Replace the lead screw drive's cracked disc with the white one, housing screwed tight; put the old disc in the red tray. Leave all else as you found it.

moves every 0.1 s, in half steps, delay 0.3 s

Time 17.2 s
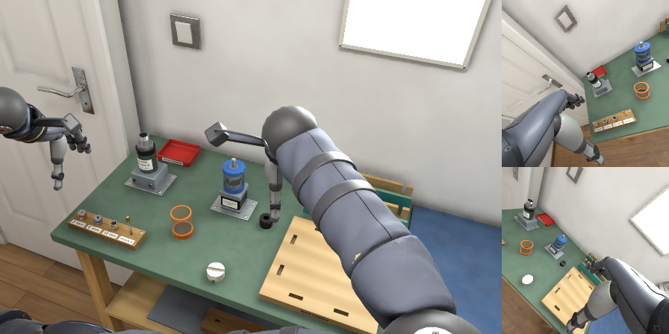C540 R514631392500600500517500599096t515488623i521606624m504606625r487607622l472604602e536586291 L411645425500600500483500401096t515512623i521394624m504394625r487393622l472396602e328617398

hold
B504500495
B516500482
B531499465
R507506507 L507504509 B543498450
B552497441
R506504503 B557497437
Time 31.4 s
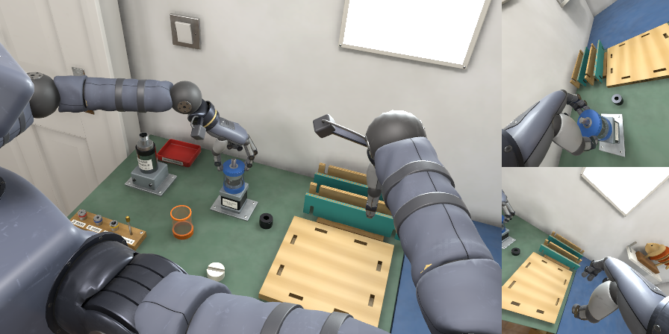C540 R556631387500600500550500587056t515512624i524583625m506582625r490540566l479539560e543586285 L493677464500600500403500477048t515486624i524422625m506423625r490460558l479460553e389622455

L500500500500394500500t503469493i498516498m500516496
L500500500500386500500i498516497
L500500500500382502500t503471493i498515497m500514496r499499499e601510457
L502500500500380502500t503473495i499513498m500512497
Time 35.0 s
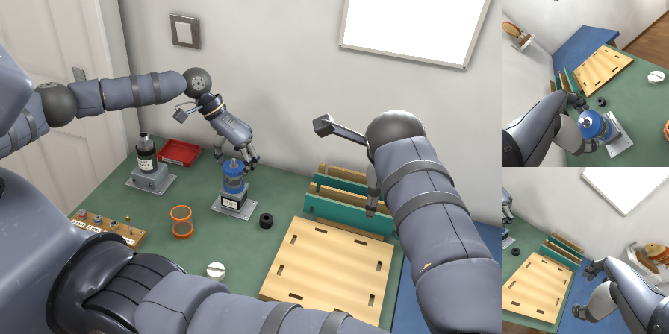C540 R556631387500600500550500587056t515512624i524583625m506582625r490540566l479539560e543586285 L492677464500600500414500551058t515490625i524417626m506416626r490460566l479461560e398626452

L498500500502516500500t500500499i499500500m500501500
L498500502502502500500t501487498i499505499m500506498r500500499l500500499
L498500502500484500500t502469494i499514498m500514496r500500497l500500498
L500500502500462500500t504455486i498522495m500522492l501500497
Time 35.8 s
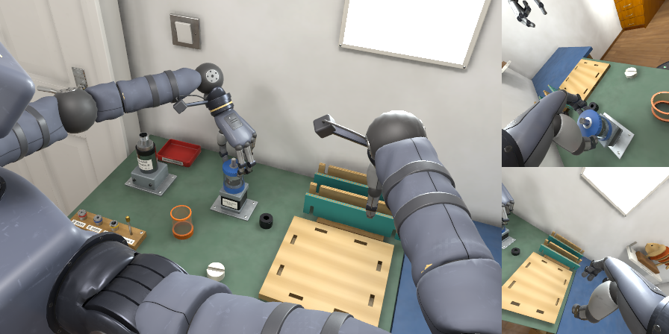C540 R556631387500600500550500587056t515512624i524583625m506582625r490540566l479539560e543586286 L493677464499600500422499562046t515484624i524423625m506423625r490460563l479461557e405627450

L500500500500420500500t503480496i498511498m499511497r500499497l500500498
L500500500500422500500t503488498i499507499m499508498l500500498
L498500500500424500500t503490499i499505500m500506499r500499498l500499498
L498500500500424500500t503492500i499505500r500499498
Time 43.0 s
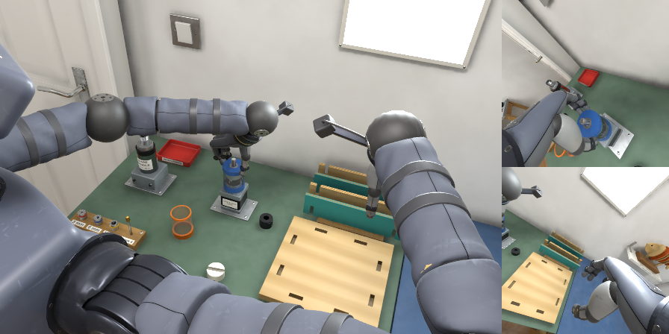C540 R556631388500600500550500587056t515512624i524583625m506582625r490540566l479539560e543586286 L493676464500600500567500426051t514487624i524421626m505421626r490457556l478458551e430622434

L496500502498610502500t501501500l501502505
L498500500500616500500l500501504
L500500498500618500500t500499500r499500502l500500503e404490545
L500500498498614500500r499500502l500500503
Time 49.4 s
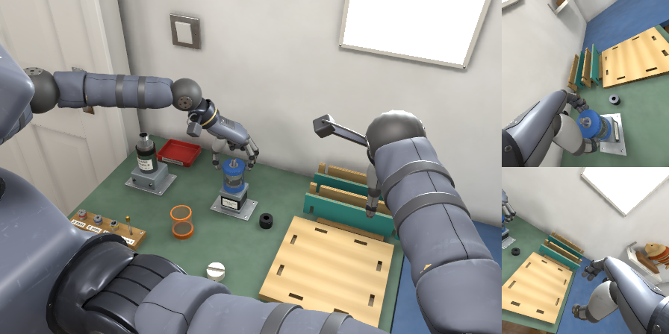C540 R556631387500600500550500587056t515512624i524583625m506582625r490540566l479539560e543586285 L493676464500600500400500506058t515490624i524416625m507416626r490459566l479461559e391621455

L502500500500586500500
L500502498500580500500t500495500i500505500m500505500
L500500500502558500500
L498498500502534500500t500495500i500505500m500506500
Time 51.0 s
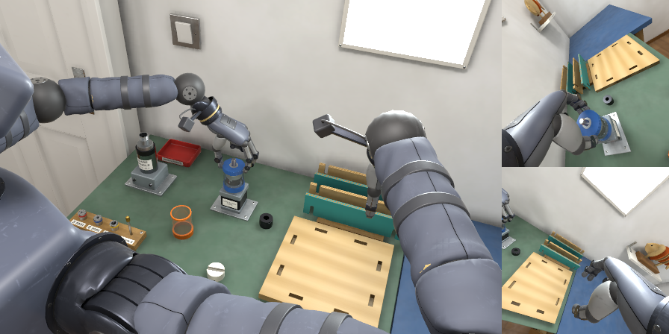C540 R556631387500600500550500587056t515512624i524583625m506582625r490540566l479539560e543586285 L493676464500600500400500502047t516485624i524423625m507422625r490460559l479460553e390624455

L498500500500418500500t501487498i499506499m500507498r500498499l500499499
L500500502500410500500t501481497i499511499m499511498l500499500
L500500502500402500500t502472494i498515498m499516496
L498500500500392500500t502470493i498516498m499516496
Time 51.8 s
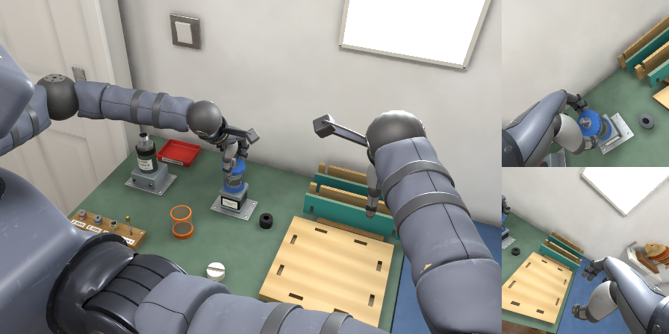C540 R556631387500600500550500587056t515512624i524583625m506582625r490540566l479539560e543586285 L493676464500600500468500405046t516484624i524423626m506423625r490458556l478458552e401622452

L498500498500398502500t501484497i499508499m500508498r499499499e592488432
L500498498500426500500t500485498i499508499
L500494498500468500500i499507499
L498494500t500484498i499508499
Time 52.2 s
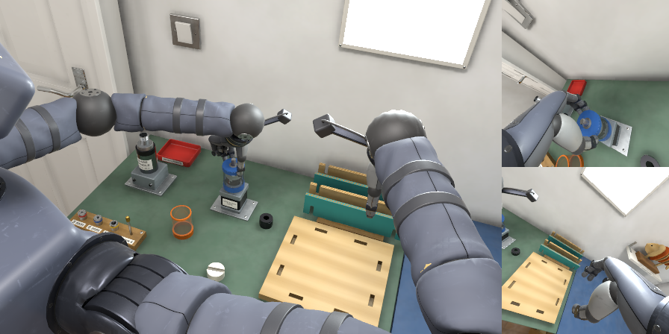C540 R556631388500600500550500587056t515512624i524583625m506582625r490540566l479539560e543586286 L493676464500600500559500419047t516485624i524423626m506423625r490457556l478458551e427622437

L498494502500500500500t500482497i499509499m500509498
Lt500481497
Lm500510498
L500500500
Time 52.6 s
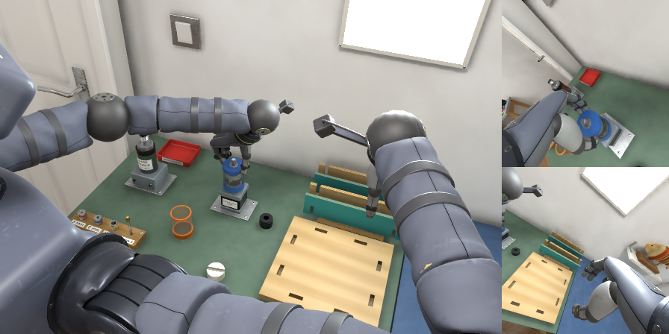C540 R556631388500600500550500587056t515512624i524583625m506582625r490540566l479539560e543586286 L493675464500600500570500428047t516485625i524423626m506423625r489457556l478458551e431622433

L498488500e498486504
L498470500t501483497m500509497
L500446500
L500424500e500448504
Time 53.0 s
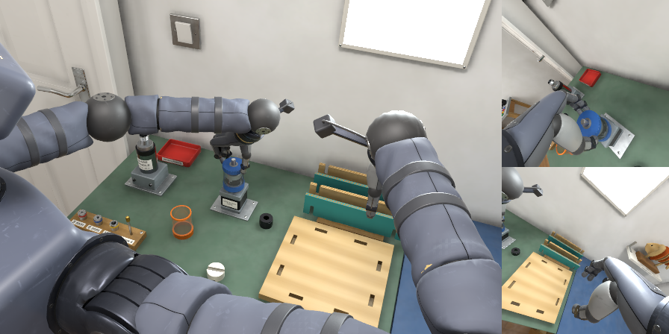C540 R556631387500600500550500587056t515512624i524583625m506582625r490540566l479539560e543586285 L493675464500600500570500428047t516485624i524423626m506423626r489457556l478458551e431621433

Re500496500 L500416500e498440504
L498424502500502500500t502480497i499509498m500509498e498450502
L495444512500512500500t502479496m500510498
L488460527500524500500
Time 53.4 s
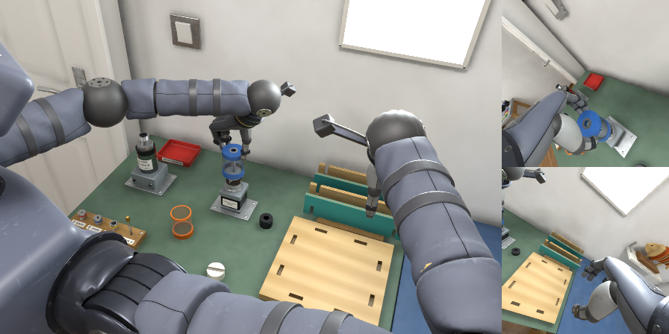C540 R556631388500600500550500587056t515512624i524583625m506582625r490540566l479539560e543586285 L493662464500600500570500428047t516485624i524423626m506423625r489457556l478458551e431614434

L475482540500536500500t501478496i498510498
L462504548500546500500m500511497
L450522547500554500500
L439538541498560500500
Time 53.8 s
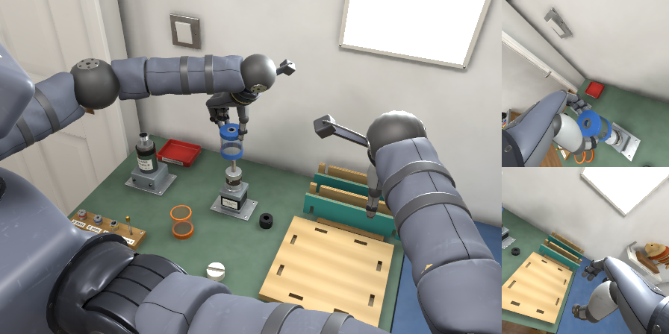C540 R556631387500600500550500587056t515512624i524583625m506582625r490540566l479539560e543586285 L491651468500600500560500420047t516485624i524423625m506423625r489457556l478458551e428605437

L433554532498562500500t501478496i499511498e376518555
L430564522500562500500t501477496e371532545
L433574510500558498500e382540530
L438582499500552498500
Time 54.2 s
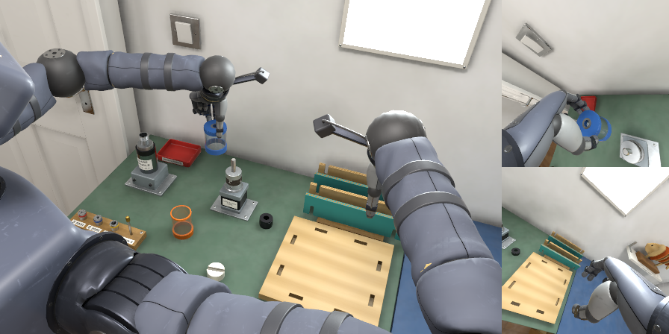C540 R556631388500600500550500587056t515512624i524583625m506582625r490540566l479539560e543586285 L480657478500600500522500402047t516485624i523423625m506423625r489457556l478458551e408607450

L447582495500542500500
L459582490500532500500
L475582488500522500500t501479496
L487576491500512500500e486534495
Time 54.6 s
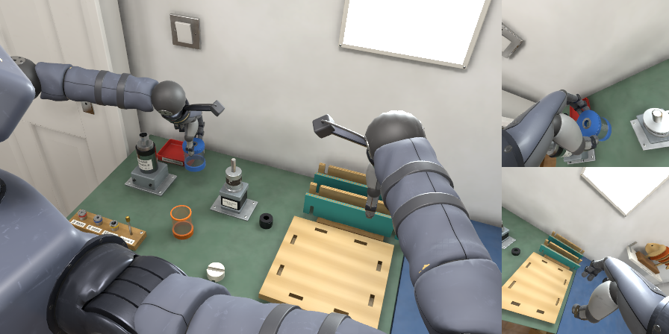C540 R556631388500600500550500587056t515512624i524583625m506582625r490540566l479539560e542587285 L465674480500600500480500402047t516485624i523423625m506423625r489457556l478458551e382614457

L496560496e500522496
L500542500
L500524500
L500508500500500500500
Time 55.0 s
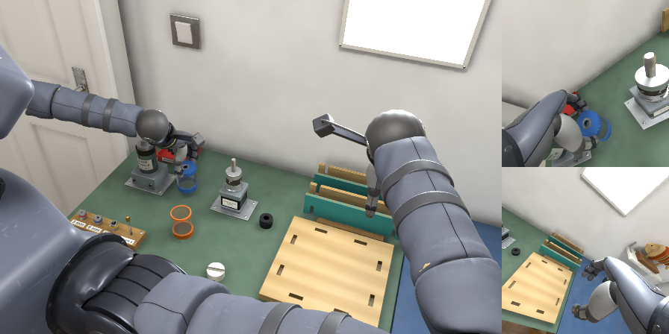C540 R556631388500600500550500587056t515512624i524583625m506582625r490540566l479539560e542586285 L460691478500600500466500406047t516485624i523423625m506423625r489457556l478458551e373623457

hold
hold
hold
R502500500 L500500500
R506502497502500502500
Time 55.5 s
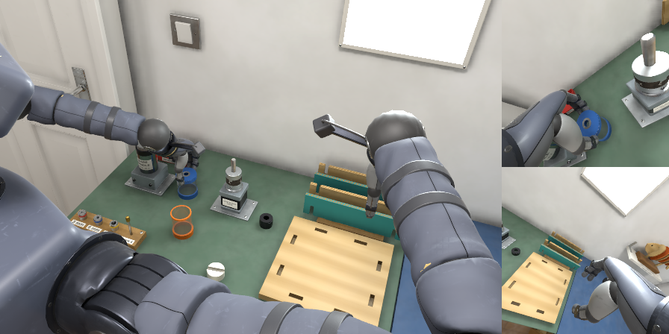C540 R556631387500600500550500587056t515512624i524583625m506582625r490540566l479539560e543586285 L460695478500600500466500406047t516485624i523423625m506423625r489457556l478458551e373625456

R512506495502502504500
R519510490505504506500
R525516490507504507500
R531524491507504509500e507552487
R532532493507502511500e505554490
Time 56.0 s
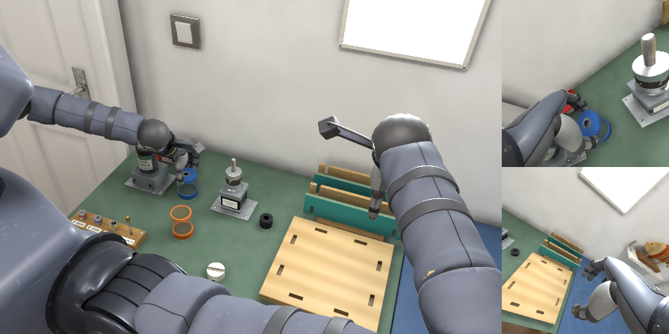C540 R558632387498600501551500586056t515512624i524583625m506582625r490540566l479539560e543588285 L460695478500600500466500406047t516485624i523423625m506423625r489457556l478458551e373625456

R528542500509500513500e508570495
R521550508509500515500e508586503
R514558521510496517500e512592517
R501566538510490517500e511596533
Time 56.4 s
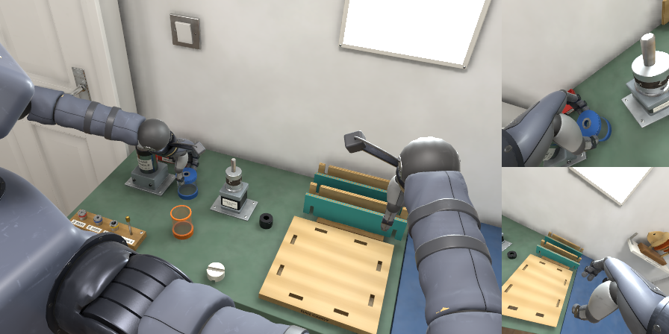C540 R564638385490599507553499585056t515512624i524583625m506582625r490540566l479539560e544600282 L460695477500600500466500406047t516485624i523423625m506423625r489457556l478458551e373626456

R485566560510484517500e513592553
R469566577509480515500e510590569
R450560595509474513500e507582584
R433552608507468509500e505570600
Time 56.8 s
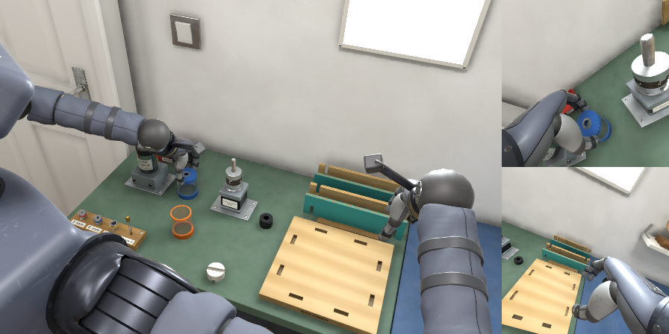C540 R565651392477596514548499588056t515512624i524583625m506582625r490540566l479539560e547619286 L461695477500600500466500406047t516485624i523423625m506423625r489457556l478458551e373625456

R416538618506464503500e504550614
R402524623506462499500e499536621
R392512622505460493500e493520627
R384500617505458490500e487504628
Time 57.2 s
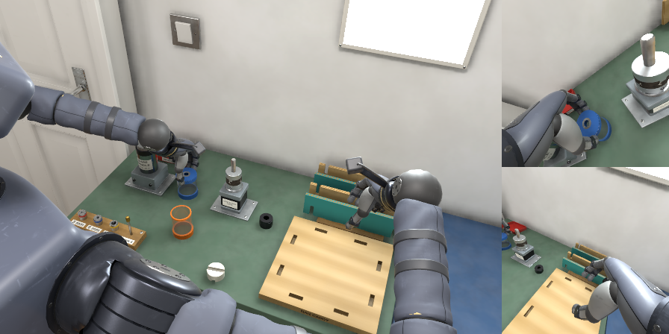C540 R553663414465593512528498596056t515512624i524583625m506582625r490540566l479539560e548637305 L461695477500600500466500406047t516485624i523423625m506423625r489457556l478458551e373625456

R383490607505456486500e481490624
R386484594504458482500e476478617 Lt500479496i499510499m501510498
R391482582504462478500e473468605
R399480567504464476500e472462593
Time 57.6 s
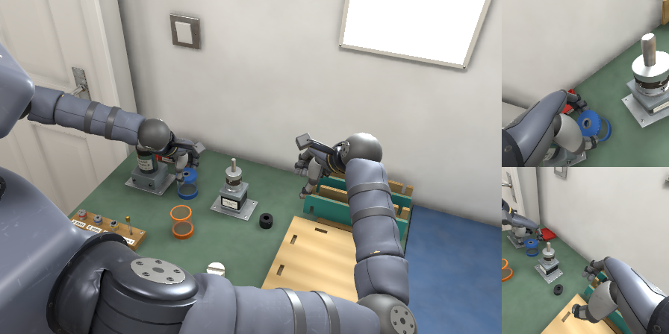C540 R525665442468595503492494599056t515512624i524583625m506582625r490540566l479539560e546641340 L460695478500600500466500406047t516485624i523423625m506423625r489457556l478458551e373625456

R413478556504468476500e471460581
R428480545504474478500e472462567 Lt501480497
R441482535504478482500e474466552 Lt501481497m500510498
R452486526503482484500e477472540 Lt501482497i498509498
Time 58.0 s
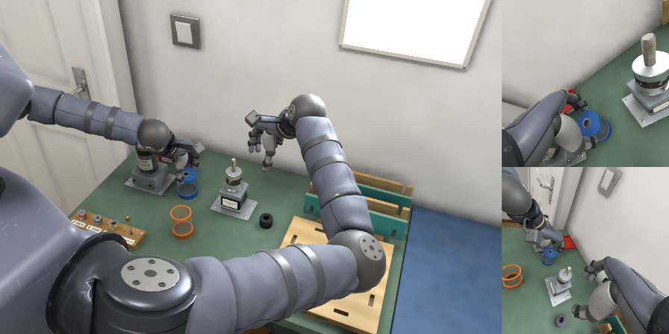C540 R506662456483599499466496594056t515512624i524583625m506582625r490540566l479539560e541635357 L460695478500600500466500406047t515485624i524423625m507422625r489457556l478458551e373625456

R465490517503488488500e484478527 Lm500509498
R481494510501492492500
R494496505 Lt501480497
Lt502479496i499510498m500510497
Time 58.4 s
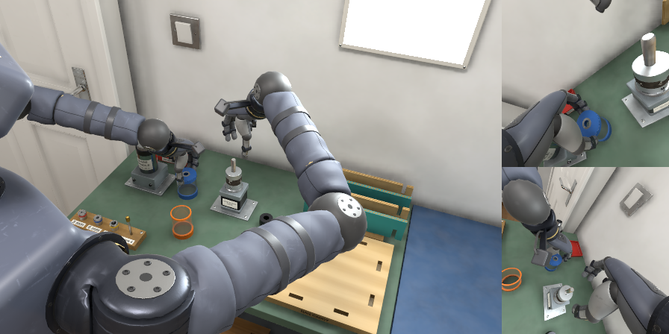C540 R493658464499600500451500587056t515512624i524583625m506582625r490540566l479539560e534627371 L460695478500600500466500406047t515485624i524423625m507423626r489457556l478458551e373625456

hold
R500500498 Lt502478496m500511498
Rt500502500i500498500m500499500 Lt501480497i498510499m500510498
R500512500t500505500r500500499l500500499 Lt500491499i499504500m500504499
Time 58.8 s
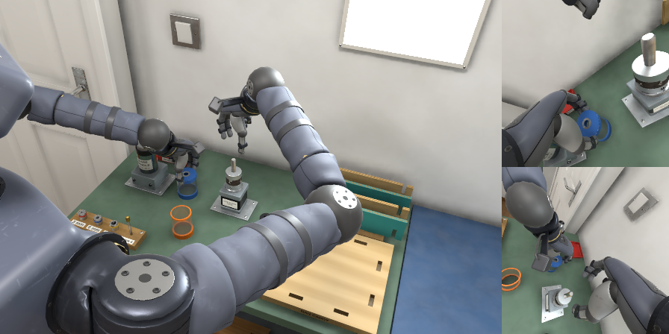C540 R493658464500600500449500586056t515512624i524583625m506582625r490540566l479539560e533626372 L460695478500600500466500406047t516485624i524423625m507423625r489457556l478458551e373625456

R500530500t500501500i500499500r499500500 Lt500501500i500499500m500500499
R500548498i500499500m500499500 Lt500502500i500498500m500498500
R500560498t500501500i500498500 L500500500500498500500t500503500i500497500m500497500
R498566496t500504500m500499500 Lt500503500i500496500m500496500
R498564498t500501500i500499500r501500500 L500498500t500506500i500493500m500493500r500501502l500501501
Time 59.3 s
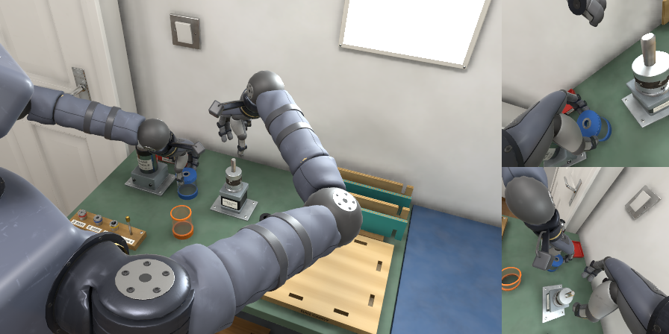C540 R493661464500600500449500586052t515515624i524581625m506582625r490540566l478539559e533628372 L460695478500600500466500406049t516486624i524422625m507422625r489457556l478458551e373625456

R500554498t500506500i500497500m500497500 L500486500r500502506l501502505
R500542500t500499500i500499500m500498500l501500500 L500468500t500503500r500501504l501501504
R500526500 L498460500r501503504l500500504
L498462498500502500500r501502504l501501504
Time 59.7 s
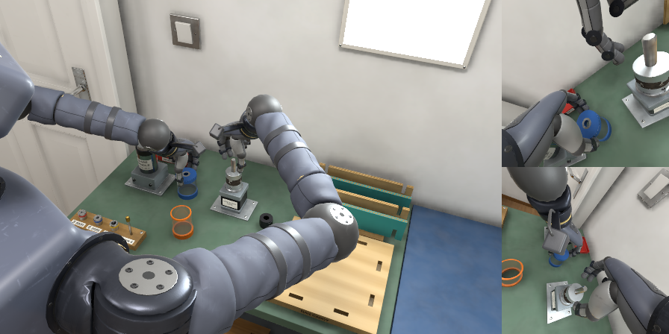C540 R492674464500600500449500586049t515516624i524579625m506581625r490540566l478539559e533635370 L460695478500600500467500406058t516490624i524417625m507417625r489457556l478459551e374625456

L498474498l501501504
L498490500m499500500r500500502
Lr500500502
Ll500500501
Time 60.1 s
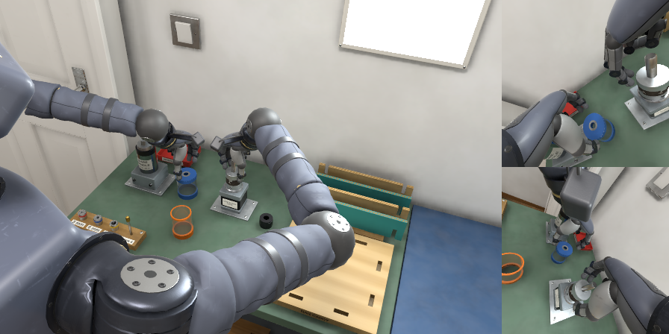C540 R492681464500600500449500586048t515516624i524578625m506579625r491540566l479539559e532638369 L460688477500600500466500406064t516493624i524414625m507414625r490460562l478460556e372622457

Rt500501500i500498500m500499500 Lr500499501
R500500498t500505500i500495500m500491500
R500500498500502500500i500495500m500490500
Rt500504500i500495500m500496500
Rt500504500i500495500m500502500
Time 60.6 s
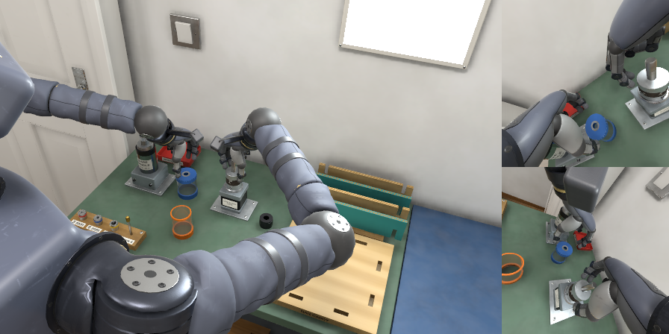C540 R492680464500600500449500586048t515516624i524578625m506579625r491540566l479539559e532638369 L460687478500600500466500406065t516493624i524414625m506414625r491460566l479461559e372622457

Rt500502500i500499500m500499500
Rt501519496i499491498m500489497r500500498l500500499
Rt503533489i498484495m500482494r500500497l500500497
Ri498483495
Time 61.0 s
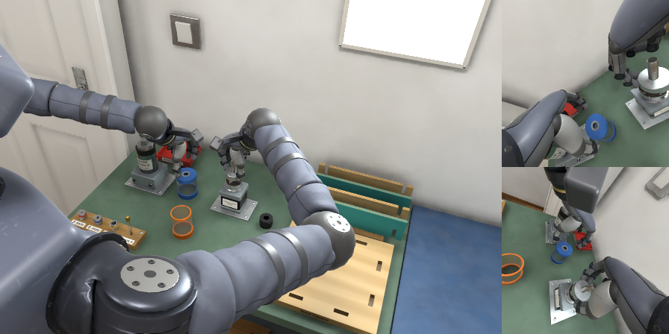C540 R492680464500600500450500587037t515520624i524572626m506573625r491540566l479539559e532638369 L460687478500600500466500406065t516493624i524414625m506414625r491460566l479461560e372622457

R500488500t502528491i498486496m500486495r499500497l501500497
R500472500t502526492m499487495r499500497e506480501
R505454493502502500500t502523493i499488497m499488496r500500497l501501498
R515444483500504500500t502522494i499489497m500489496r500500497l500500498 Lt499498500i500502500m500502500
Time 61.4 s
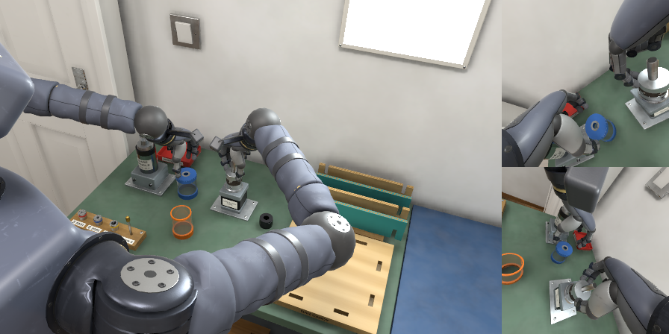C540 R492680464500600500450500587033t516523624i524571625m506571625r491540563l479539557e532638369 L460687478500600500466500406065t516493624i524414625m506414625r491460566l479461560e372622457

R533444461500508500500t502523493i499488497m500488496l500500498 L504486498500498500500t499495500i500505500m500505500
R549450441500512500500t502524493r500501497l500500498 L510470495500494500500
R564464424500514500500l500501498 L529458487500488500500t500498500i500502500m500501500e536476503
R573474415500514502500e550486409 L550456478500480500500t501487499i499506500m500506499r499500499l500500498
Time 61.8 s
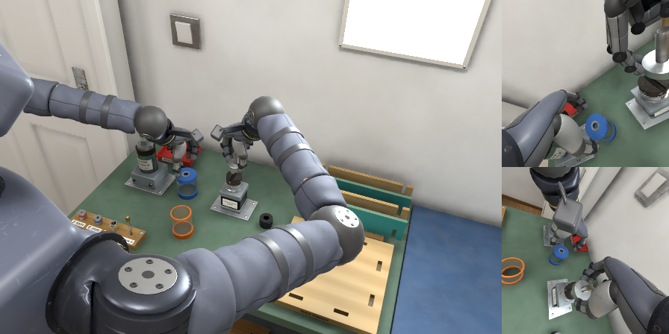C540 R495670461500600500452500588033t516523624i524571625m506571625r490540560l479540554e535633368 L460687478500600500466500406063t515492624i524415625m506415625r491460566l479461560e372622457

R577486413498514502500r500501499l500501499 L576460469500472500500t500499500i500501500m500501500r499500500l501500500
R577490413498516500500 L595468462500468500500t500501500i500499500r500500501
R573498415498516500500 L599486457500466502500l500500501
R567500422500514500500t501523493r499501499l500501499 L593500460500466502500t500499500i500502500m500502500
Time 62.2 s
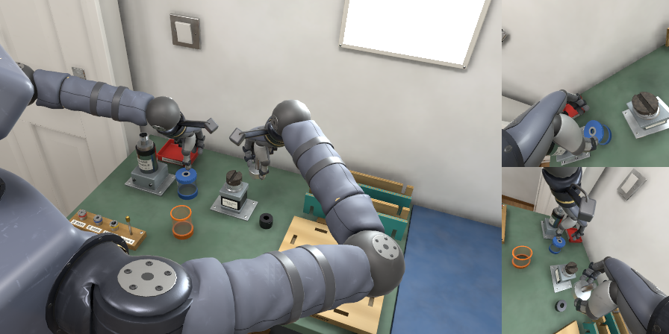C540 R509663445500600501462499592033t516523624i524571625m506570625r490541557l479541552e545630352 L468678474500600500478500403048t515483624i523421625m506420625r490460565l479461559e379618457

R551502437500510500500 L570516470502472500500t500495500
R534502457498508500500 L543530482502482498500t500499500i500501500m500501500
R518500478498506500500 L518538494500490498500t500499500i500501500m500501500
L502540500t500501500e513518491
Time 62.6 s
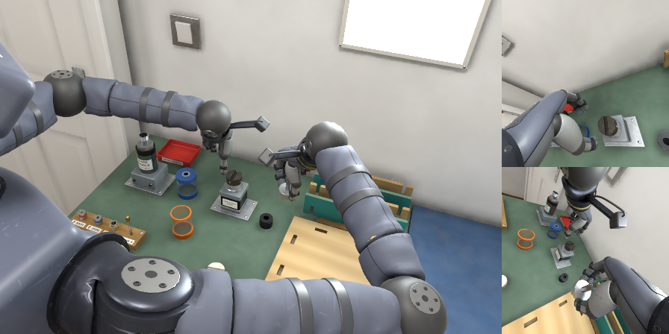C540 R526663425500600501473499596033t516522624i524571625m506570625r490542556l478542551e552627326 L490676465499600500505500400049t515485624i523421625m506421625r490460566l479461560e411620448

L498530500500500500500e502506498
Re500496500 Le500500502
hold
hold
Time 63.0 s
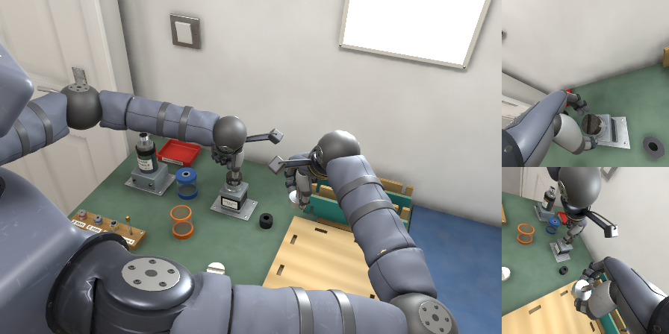C540 R528663423500600500476500597033t516522624i524571625m506570625r490542556l478542551e553627322 L493684464500600500510500400048t515485624i523422625m506422625r490460566l478461560e415623446

Lt500498500i500501500m500502500
L500500502500502500500t500495500i500505500m500505500
hold
L500500500t500495500i500505500m500505500
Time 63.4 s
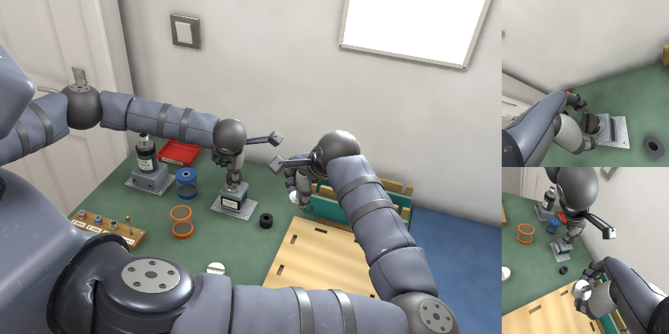C540 R528663422500600500476500597033t516522624i524571625m506570625r490542556l478542551e553626323 L493684464500600500509500400048t515485624i523422625m506422625r490460566l478461560e415623446

Lt500496500i500505500m500505500
Lt500499500i501500500m501500500
Lt501483496i499507498m500507497r500500498l500500499
L498498500t503466489i498515496m500514494r500500497l501500497
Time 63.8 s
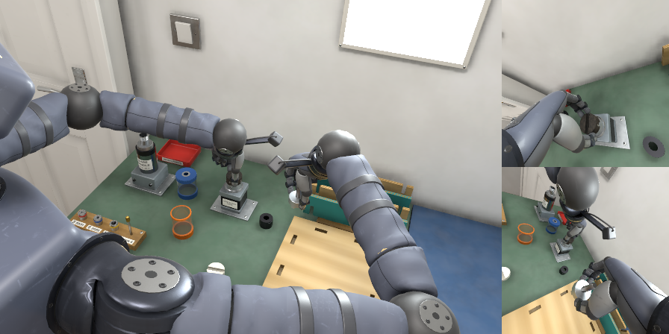C540 R528663423500600500476500597033t516522624i524571625m506570625r490542556l478542551e553626323 L493684464500600500508500400038t515480625i523427625m506428625r490460566l478461560e415623446

L498484500t505457481i497522493m499521491
L496468504500498500500m499520492r500500497l501499497
L487464517500496500500t505459482i497523493m499522492r500500497
L471468535500492500500t504463485i498520494r500500497l500500498
